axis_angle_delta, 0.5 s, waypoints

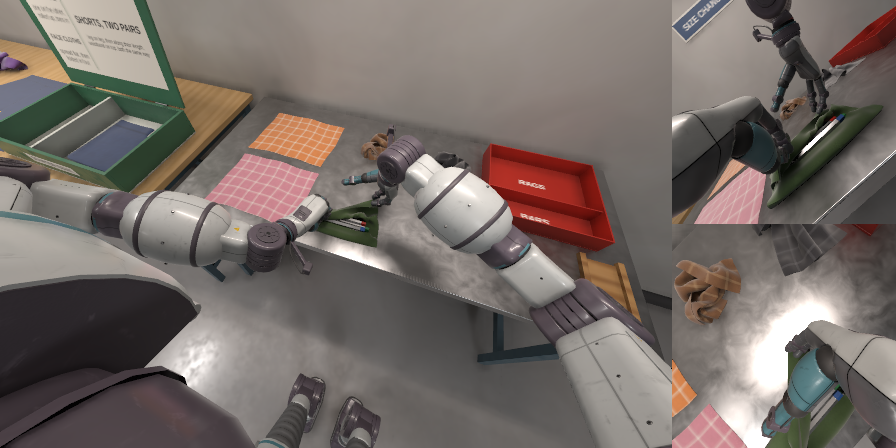R 659 159 71, 1 74 -67, 37 -63 -68, 119, tips 21 -14 152, 30 130 154, 6 130 154. L 515 240 63, 49 5 -87, -87 15 -47, 0, tips 21 -57 150, 32 -64 153, 6 -66 153. Base. Head 24 57. Camera 155 28 671, 49 22 -84, 41 -91 0

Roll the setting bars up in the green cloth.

right position: 0.3 -0.3 1.7; rotation: 0.83 0.48 0.29 0.2; thumb: 0.0 0.3 0.1; index: 0.0 0.0 0.0; middle: 0.0 0.1 0.0
left position: 0.4 -0.2 0.9; thumb: 0.4 -2.1 -1.1; index: -0.4 1.5 -0.8; middle: 0.0 0.8 -0.4
head: -1.0 -0.3
